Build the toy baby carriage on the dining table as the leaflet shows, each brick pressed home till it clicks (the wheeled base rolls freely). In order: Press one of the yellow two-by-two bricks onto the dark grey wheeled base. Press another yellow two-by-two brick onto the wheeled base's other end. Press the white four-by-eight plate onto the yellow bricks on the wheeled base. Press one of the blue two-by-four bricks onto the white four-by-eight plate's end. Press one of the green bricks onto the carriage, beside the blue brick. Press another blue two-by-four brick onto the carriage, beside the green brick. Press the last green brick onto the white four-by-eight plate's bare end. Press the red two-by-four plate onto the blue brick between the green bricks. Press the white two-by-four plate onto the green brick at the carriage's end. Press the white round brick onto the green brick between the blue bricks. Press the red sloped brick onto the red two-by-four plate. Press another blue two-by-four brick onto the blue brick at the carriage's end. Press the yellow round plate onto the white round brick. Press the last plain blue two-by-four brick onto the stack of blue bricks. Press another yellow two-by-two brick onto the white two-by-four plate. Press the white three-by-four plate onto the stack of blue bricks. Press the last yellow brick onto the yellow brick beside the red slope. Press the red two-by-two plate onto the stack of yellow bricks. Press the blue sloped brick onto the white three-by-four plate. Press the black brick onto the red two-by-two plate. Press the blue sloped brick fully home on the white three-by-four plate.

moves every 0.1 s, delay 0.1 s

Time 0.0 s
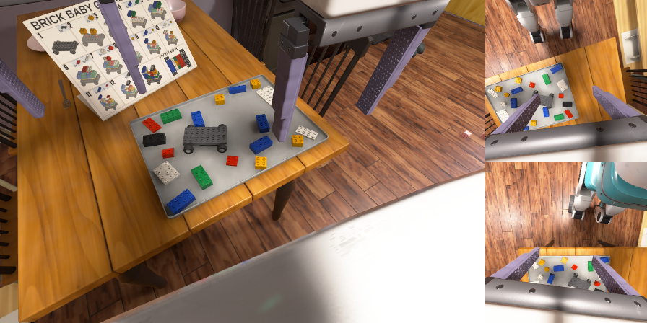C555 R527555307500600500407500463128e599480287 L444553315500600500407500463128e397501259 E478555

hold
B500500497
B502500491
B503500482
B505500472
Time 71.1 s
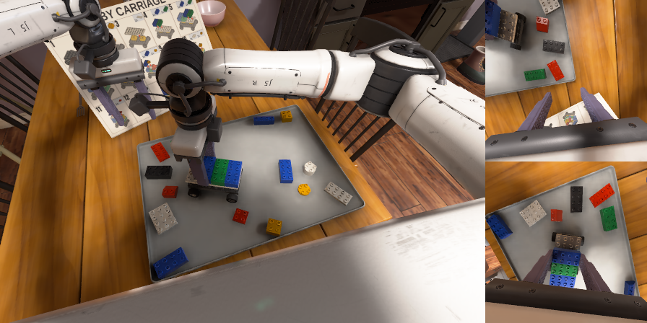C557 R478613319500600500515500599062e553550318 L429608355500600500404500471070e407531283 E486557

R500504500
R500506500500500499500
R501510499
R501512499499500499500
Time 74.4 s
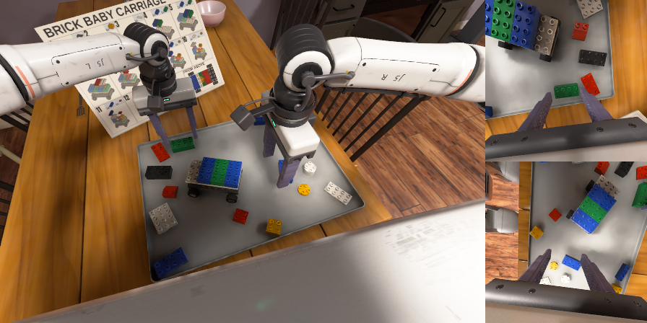C557 R520608315500600501466499594072e592546311 L455622349500600500404500471070e417536287 E486557

R550518496500483500500
R550518495500483500500
R550517496500483499500
R548516496500484499500
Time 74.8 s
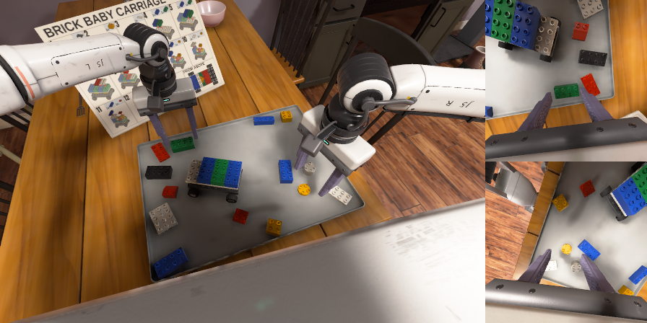C557 R542616313499600500443499582072e613545296 L455622349500600500404500471070e417536287 E486557

R543515496500485500500
R532511497500488500500
R521507498500492499500
R511504500
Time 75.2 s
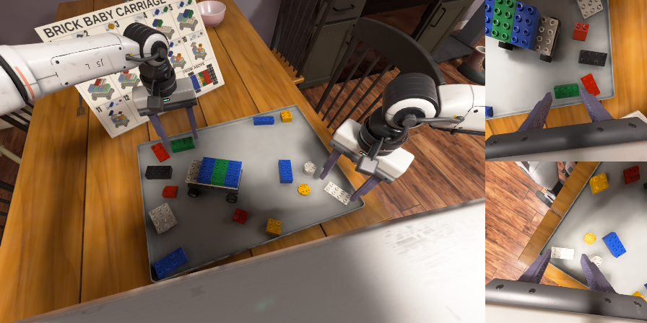C557 R559622311500600500427499568072e626540280 L455622349500600500404500471070e417536287 E486557

hold
R500500500
hold
L500501500
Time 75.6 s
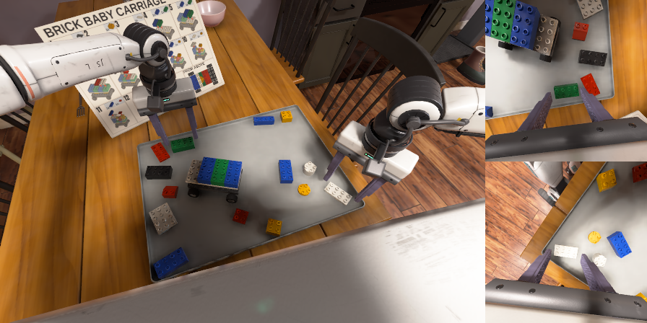C557 R560622311500600500427500568072e626540279 L455622349500600500404500471070e417536287 E486557

L500507500500501500500
L500513500
L500516500
L500516500
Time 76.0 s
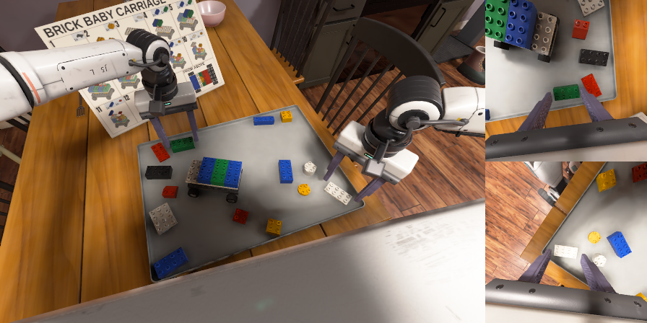C557 R560622311500600500427500568072e626540279 L455625349500600500404500472070e418538287 E486557

L500510500
hold
L500500500
L500500500500500500460
L500500500500500500460
L500500500500500500460
hold
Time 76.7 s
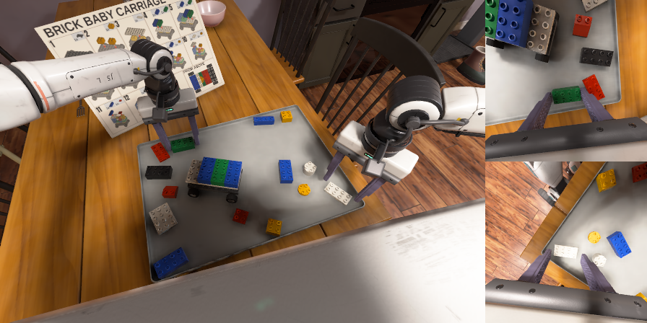C557 R560622311500600500427500568072e626540279 L455629349500600500404500472070e419540287 E486557

hold
L500500500500500500490
L500498500500500500490
L500492500500500500490
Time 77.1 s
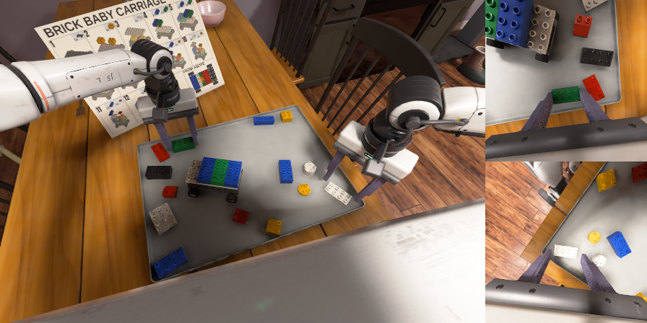C557 R560622311500600500427500568072e626540279 L455629349500600500404500472062e419540287 E486557

L500485499500499500500
L502478494500494500500
L505474490499489500500
L507479486499485500500
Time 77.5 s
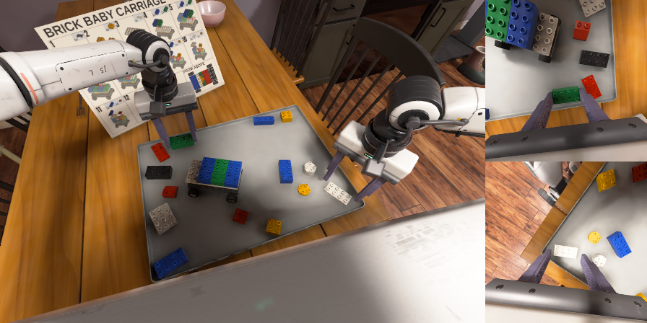C557 R560622311500600500427500568072e626540279 L456622348500600500406500466062e415535287 E486557

L507486484500483500500
L507489484500482500500
L507490484499482500500
L507490485499482500500
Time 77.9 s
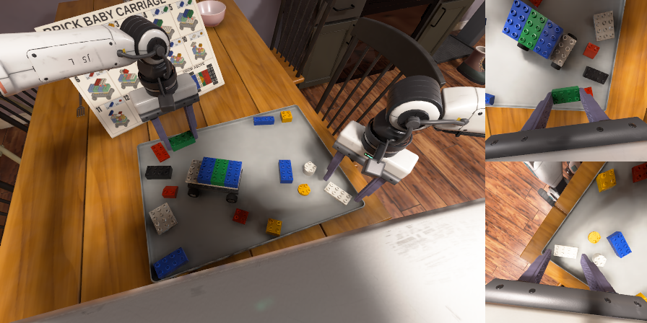C557 R560622311500600500427500568072e626540279 L459615341500600500417500443062e411530285 E486557

L507490484500482500500
L507490484500482500500
L507490484500482500500
L507491484499482499500
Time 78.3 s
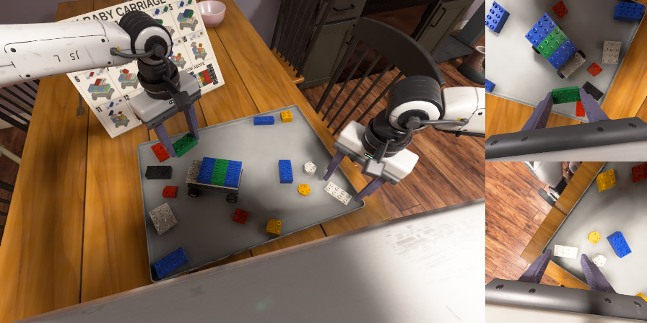C557 R560622311500600500427500568072e626540279 L462611335499600500433500426062e409527284 E486557

L507491484500482499500e497489498
L507492484500482500500
L507492484500482500500
L507494484499482500500
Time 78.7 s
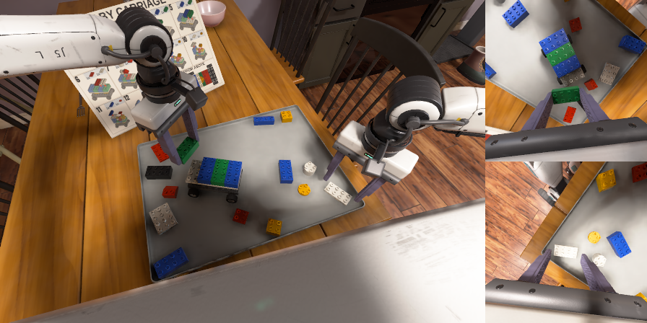C557 R560622311500600500427500568072e626540279 L465607328500600500456500410062e407523283 E486557

L507496484499483500500
L506504487500486500500
L505512491500490500500
L502516495499494500500
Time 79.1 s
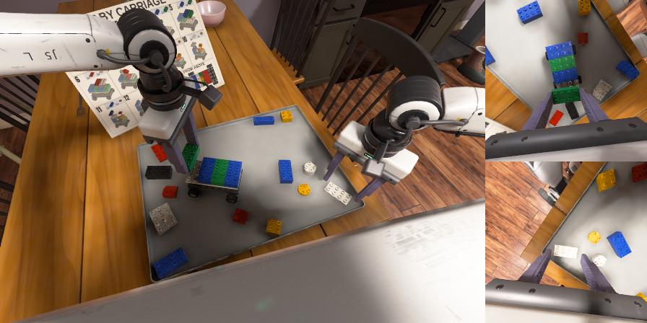C557 R560622311500600500427500568072e626540279 L468606321500600500479500402062e406521282 E486557

L501515498
L500509500
L500504500
hold
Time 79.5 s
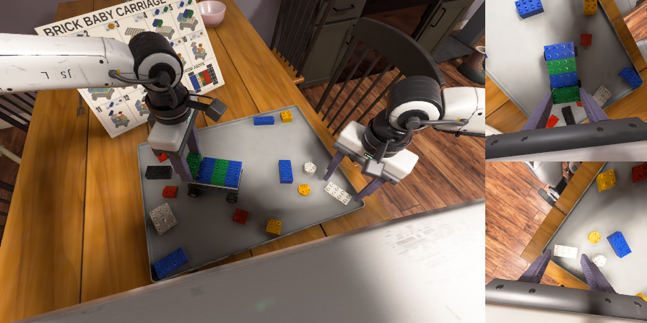C557 R560622311500600500427500568072e626540279 L468612320500600499485499401062e407524283 E486557

hold
L501501500501500500500
L502503500
L502503499
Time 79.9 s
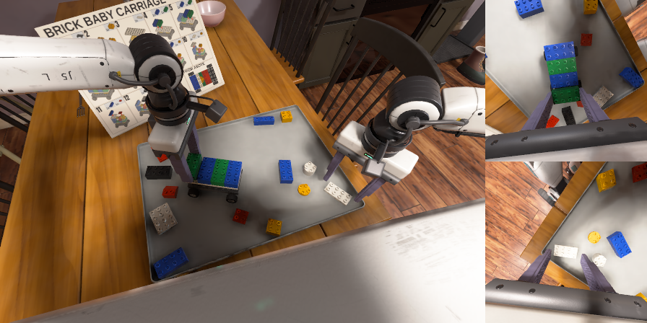C557 R560622311500600500427500568072e626540279 L469613320500600500485500401062e407524283 E486557

L502501499
L502500500
hold
L500501500
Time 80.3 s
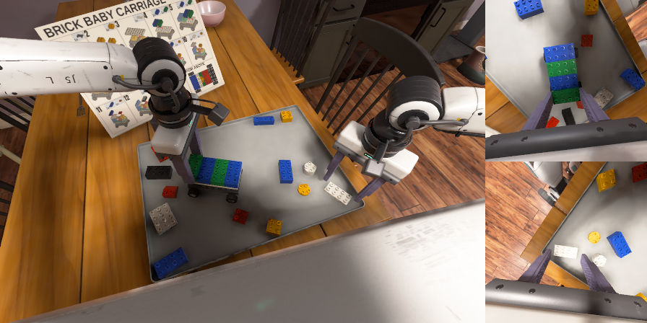C557 R560622311500600500427500568072e626540279 L469613320500600500485500401062e408525283 E486557

L500502500
L500503500
L500504500
L500507500
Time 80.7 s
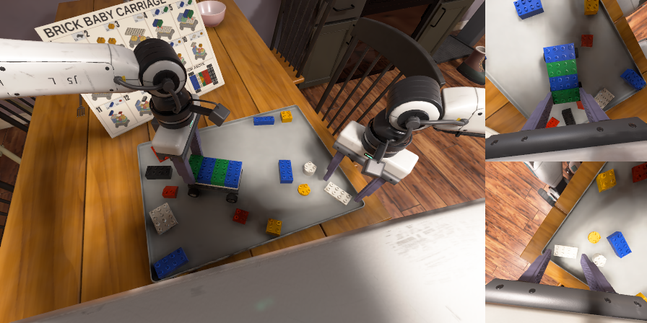C557 R560622311500600500427500568072e626540279 L470614320500600500484500401062e408525283 E486557

L500510499499500500500
L499512499
L499514499
L498515499
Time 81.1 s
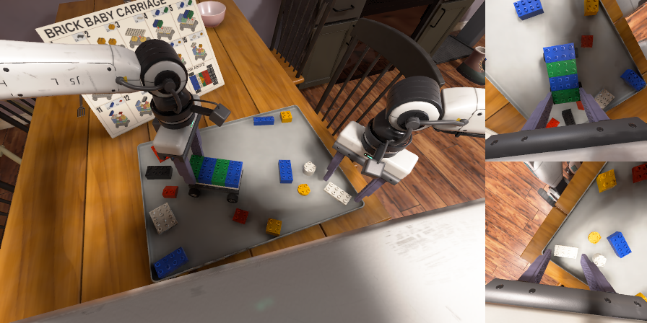C557 R560622311500600501427500568072e626540280 L470614320500600500484500401062e408526284 E486557

L498511499
L498507500
L498502500500500500500
L498501500
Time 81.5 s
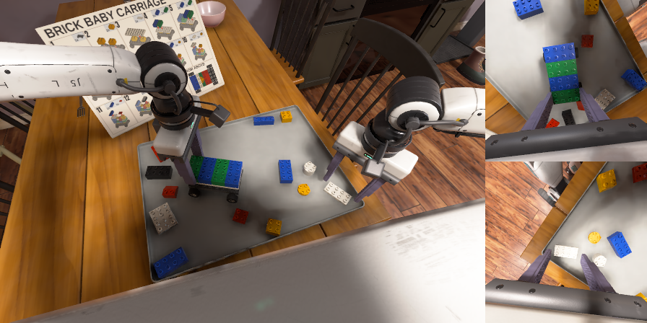C557 R560622311500600500427500568072e626540279 L470615320500600500484500401062e408526284 E486557

hold
hold
hold
hold
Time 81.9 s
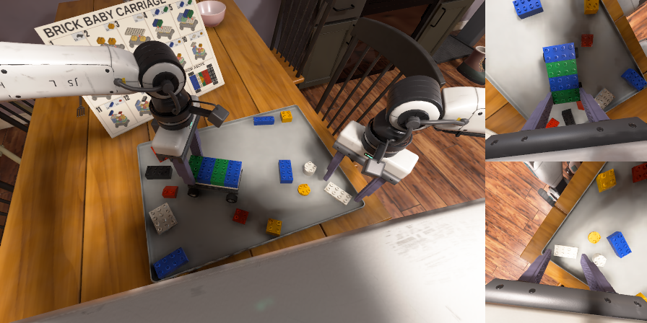C557 R560622311500600500427500568072e626540279 L469615320500600500484500401062e407526283 E486557

hold
hold
hold
L500501500500500500514
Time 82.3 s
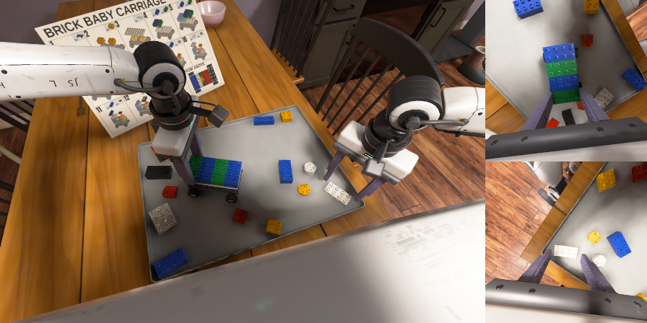C557 R560622311500600500427500568072e626540279 L469615320500600500484500401062e407526283 E486557

hold
hold
hold
hold
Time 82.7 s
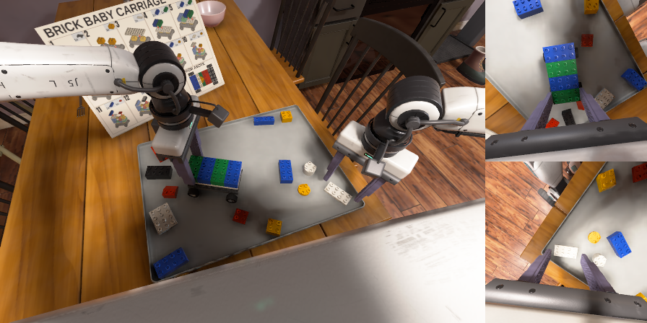C557 R560622311500600500427500568072e626540279 L469615320500600500484500401073e407526283 E486557

hold
L500497500
L500490500
L499482501500499500500
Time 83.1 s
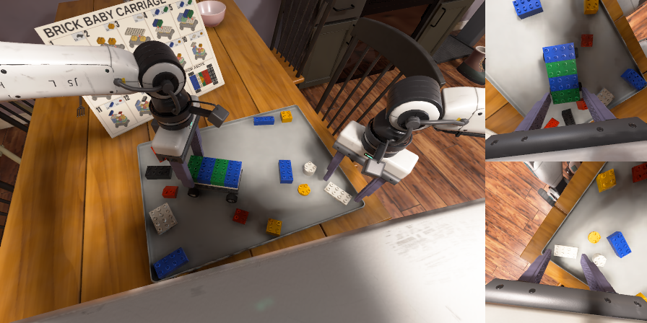C557 R560622311500600500427500568072e626540279 L469614320500600500484500401076e407526283 E486557

L495475504500496500500
L489475509500492500500
L482485514500487500500
L478497517500484500500
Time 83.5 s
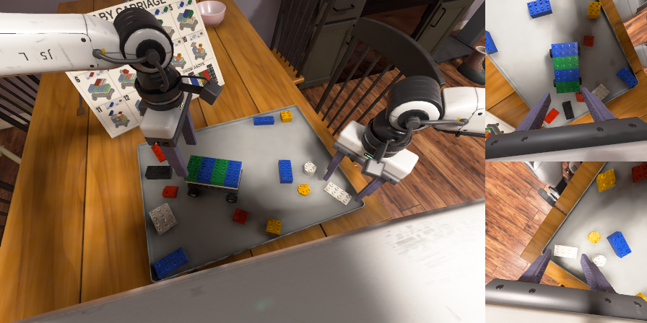C557 R560622311500600500427500568072e626540279 L466604323500600500493500400076e405521282 E486557

L476504519500483500500
L476509519500482500500
L476514519500482501500e499504500
L476519518500483501500
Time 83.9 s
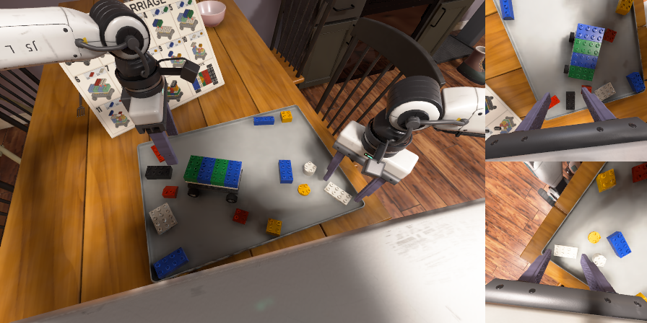C557 R560622311500600500427500568072e626540279 L456607331500600500519500402076e403522280 E486557

L477521519501483500500
L476523519501482500500
L477522519500483500500
L479520516500485500500
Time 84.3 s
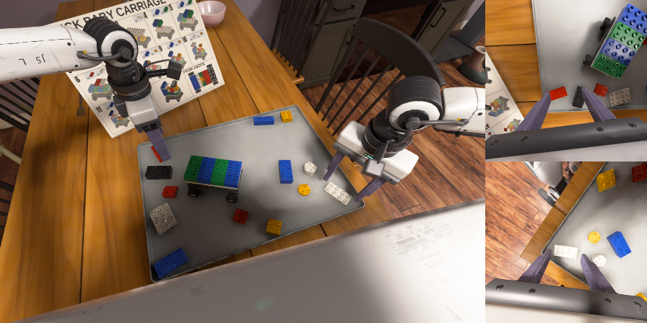C557 R560622311500600500427500568072e626540279 L444617340500600499547499412076e403529281 E486557

L484515512501488500500
L489510508501492501500
L495505504
hold
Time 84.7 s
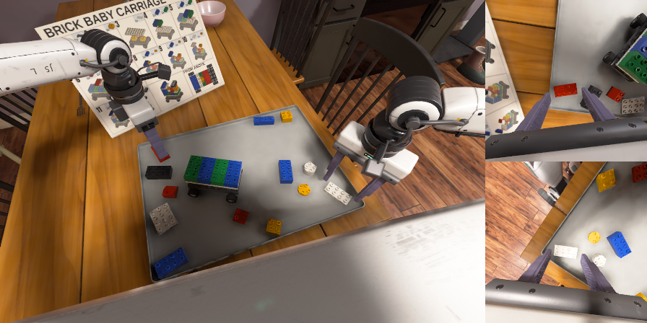C557 R560622311500600500427500568072e626540279 L439622343500600500558500419076e404532281 E486557

hold
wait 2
L500500500500500500461
hold
hold
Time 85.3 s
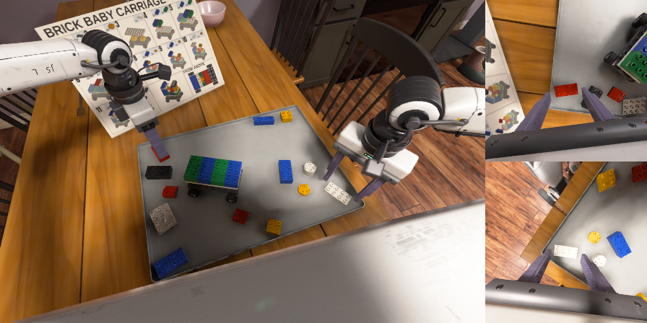C557 R560622311500600500427500568072e626540279 L439622344500600500558500419076e404532281 E486557

hold
hold
hold
L500502500
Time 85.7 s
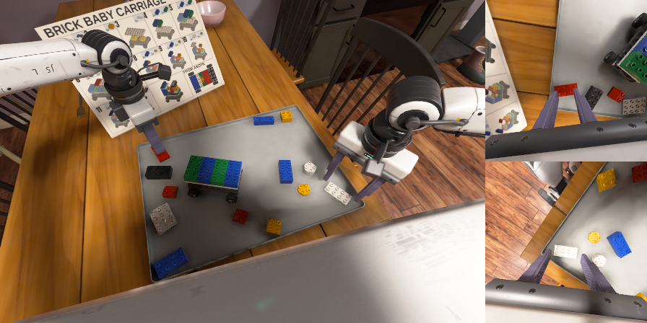C557 R560622311500600500427500568072e626540279 L439622344500600500558500419037e404532281 E486557

L500506500
L501510500500499499500
L501512500
L500511500
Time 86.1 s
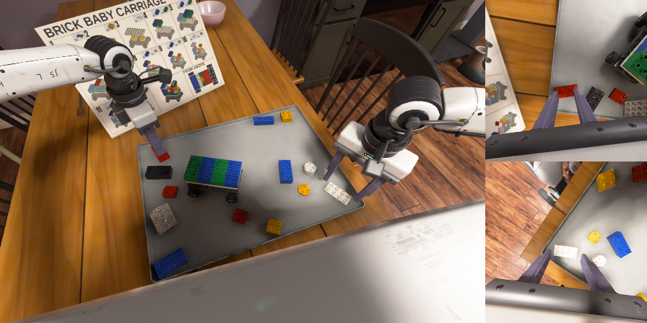C557 R560622311500600500427500568072e626540279 L439625344500600500559500419037e404533282 E486557

L500508500
L502505500
L506503498
L510502497
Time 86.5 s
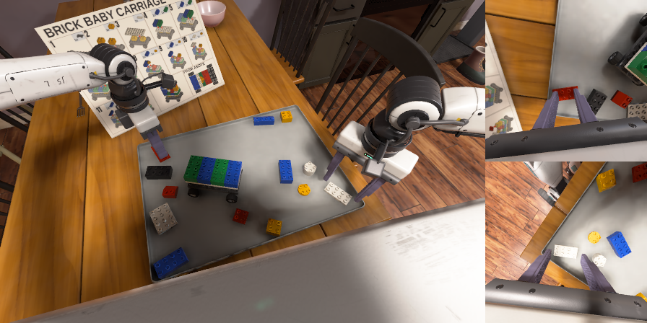C557 R560622311500600500427500568072e626540279 L440628344500600500559500419037e405535282 E486557

L513502496
L514502496
L514502496500500500500
L511499496
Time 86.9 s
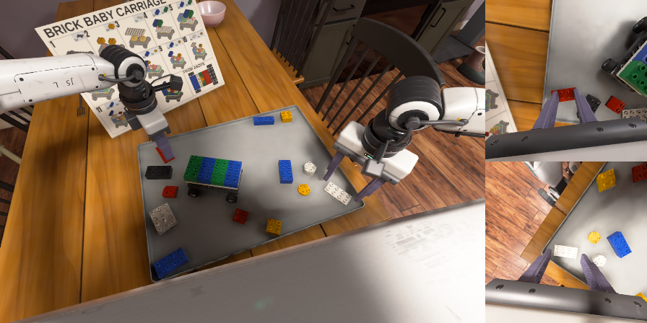C557 R560622311500600500427500568072e626540279 L445628342500600500559500419037e406535283 E486557

L506494498
L500488500500500500539
L496485501
L496487501
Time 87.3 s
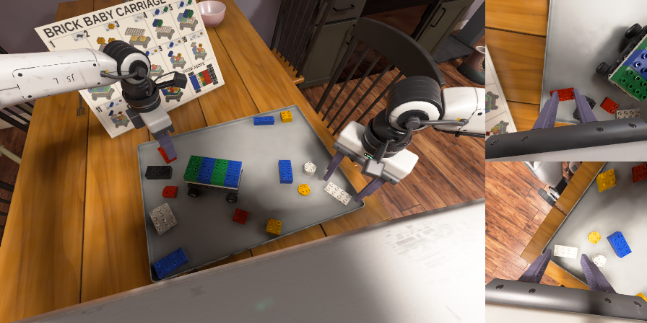C557 R560622311500600500427500568072e626540279 L447625341500600500559500419037e407533283 E486557

L498493501
hold
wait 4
L500500500500500500496
hold
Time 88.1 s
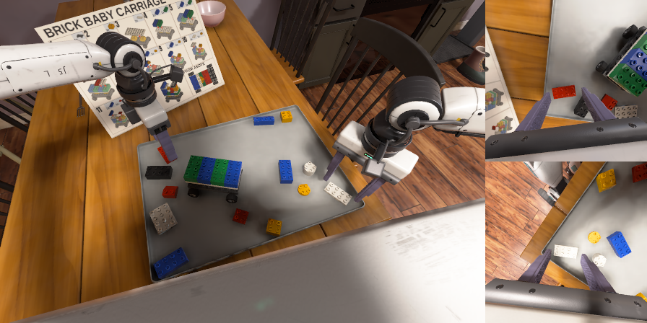C557 R560622311500600500427500568072e626540279 L446622342500600500559500419076e406532282 E486557

hold
hold
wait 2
L497505501
L495510502500499500500
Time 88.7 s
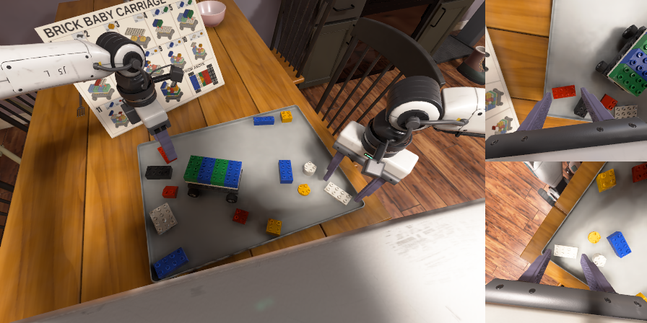C557 R560622311500600500427500568072e626540279 L446622342500600500559500419072e406532282 E486557

L496516501
L499517500
L500514500
L500508500
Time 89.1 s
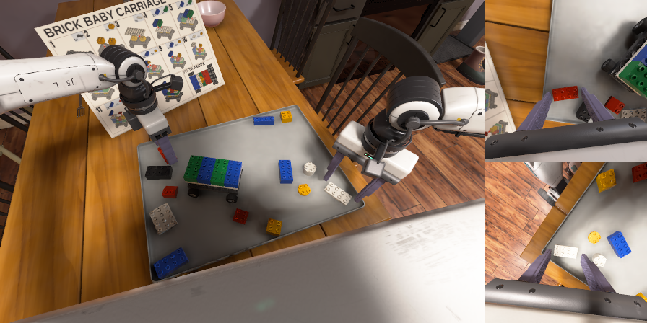C557 R560622311500600500427500568072e626540279 L444629342500600500559500420072e406535283 E486557

L500506500
L500505500
hold
hold
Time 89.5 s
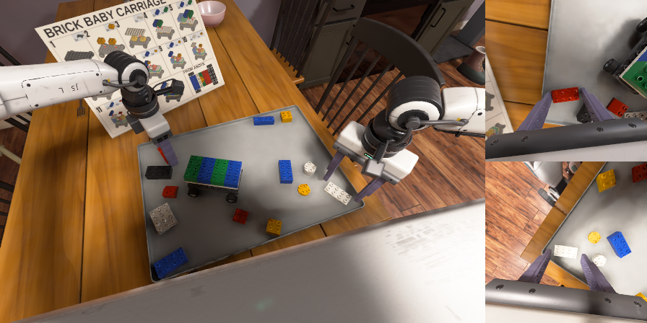C557 R560622311500600500427500568072e626540279 L444631342500600500559500420072e407537283 E486557

L500501500
L500499500500500500460
L500499500500500500460
L500499500500500500460
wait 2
L500500500500500500490
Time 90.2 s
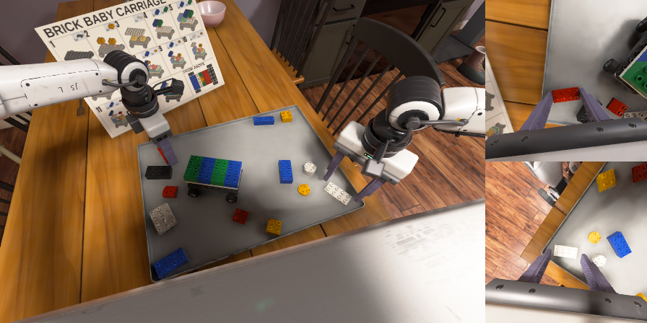C557 R560622311500600500427500568072e626540279 L444630342500600500559500420063e407537283 E486557

L500498500500500500490
L500492500500500500490
L501484500
L506474496500504500500
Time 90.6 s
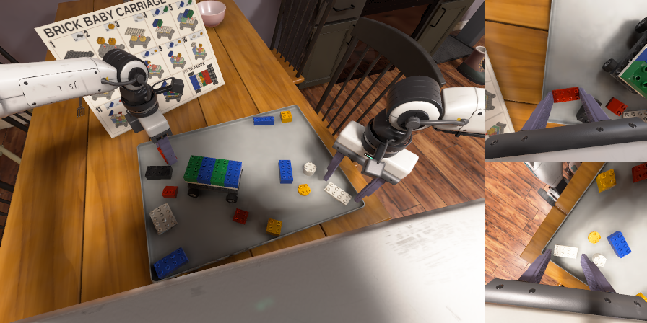C557 R560622311500600500427500568072e626540279 L444628342500600500559500420063e406535282 E486557

L512467491500508500500
L518465487500513500500
L523468483499516500500e501478499
L526473482499518500500
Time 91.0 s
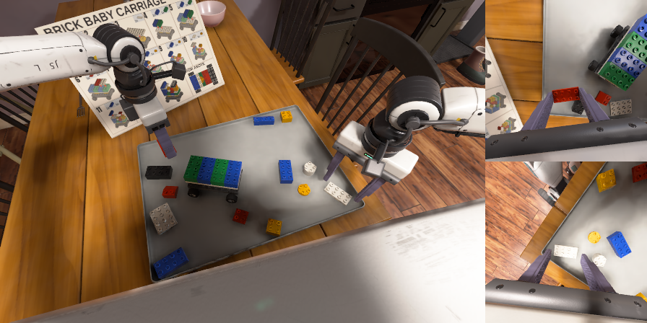C557 R560622311500600500427500568072e626540279 L449616339500600501550501413063e404528282 E486557

L526478481499518500500
L525487481499517500500
L525496482500517500500
L526500482500518500500
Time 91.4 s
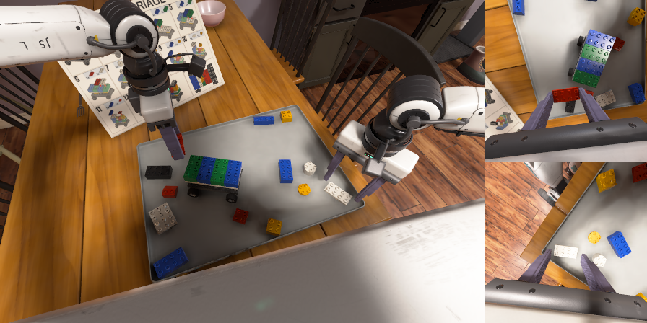C557 R560622311500600500427500568072e626540279 L460606331500600500525500403063e406521282 E486557

L526501482499518499500
L526500482499518499500
L525501482500517500500
L519505486500513500500
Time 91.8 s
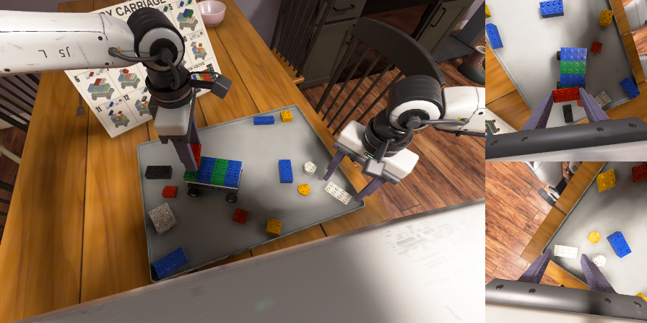C557 R560622311500600500427500568072e626540279 L473606322500600500494500400063e411521284 E486557

L512507492500508500500
L505506496
hold
hold
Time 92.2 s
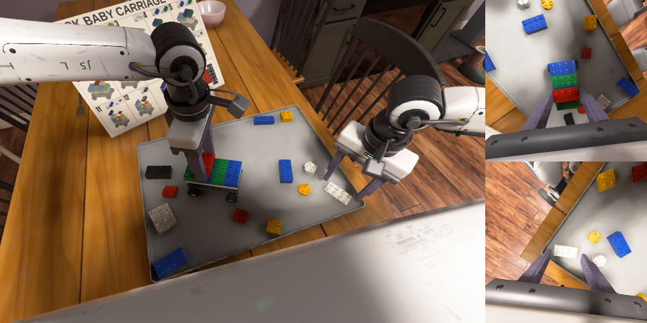C557 R560622311500600500427500568072e626540279 L477608318500600500484500401063e413522285 E486557

hold
L499502501
L499503501
L500504500
L500503500
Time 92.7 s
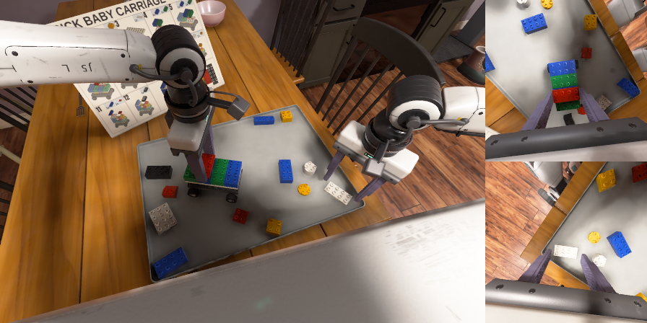C557 R560622311500600500427500568072e626540279 L477609319500600500484500401063e413523285 E486557

L500504500
L500504500
L500506500
L500510499499500500500
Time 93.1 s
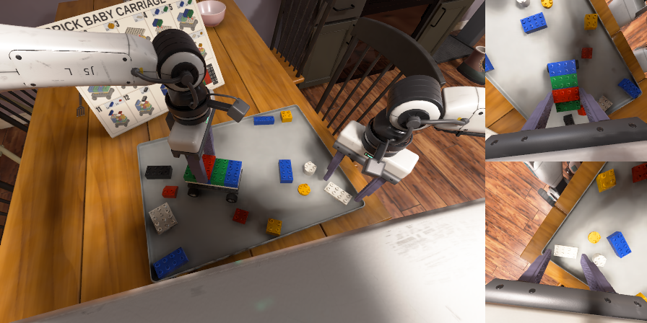C557 R560622311500600500427500568072e626540279 L477610319500600500485500401063e413523285 E486557

L499512499
L498514499
hold
hold
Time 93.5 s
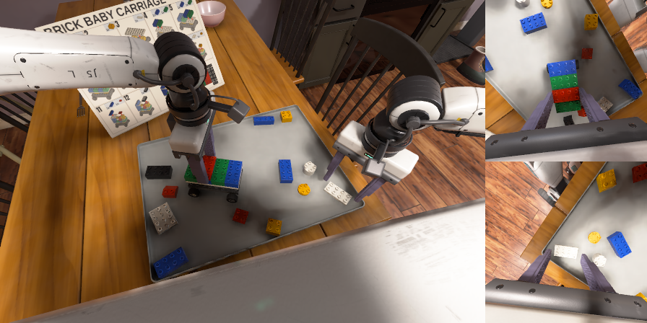C557 R560622311500600501427500568072e626540279 L478611319500600500485500401063e413524286 E486557

L499506500
L499502500
L499500500500500500500
hold
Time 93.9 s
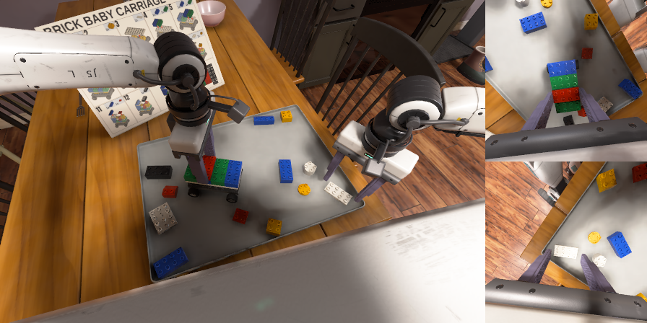C557 R560622311500600500427500568072e626540279 L478611319500600500485500401063e413524285 E486557

hold
hold
hold
R500500500500500500505 L500500500500500500514
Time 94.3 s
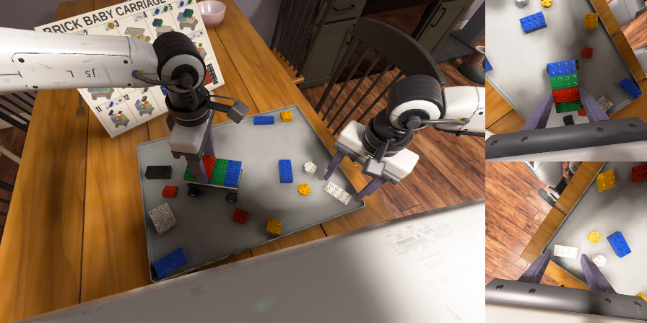C557 R560622311500600500427500568072e626540279 L477611319500600500485500401063e413524285 E486557

hold
hold
hold
hold
hold
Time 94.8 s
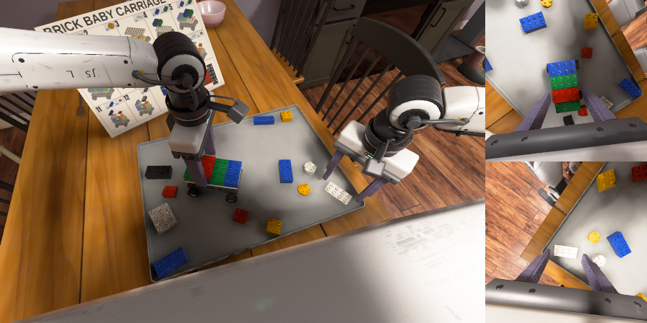C557 R560622311500600500427500568077e626540279 L477611319500600500484500401077e413524285 E486557

R500500500500500500493
hold
hold
hold
R500502500
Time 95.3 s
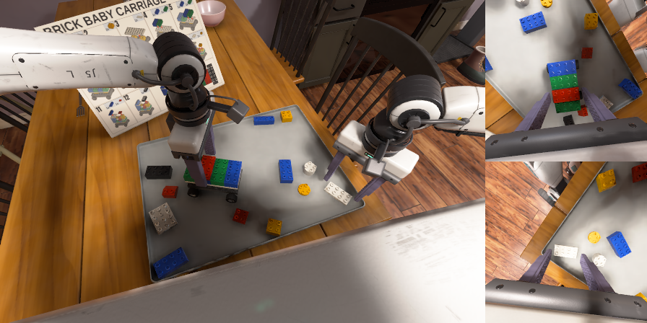C557 R560622311500600500427500568070e626540279 L477611319500600500484500401077e413524285 E486557

R500508500
R499515500
R499519500
R500518500
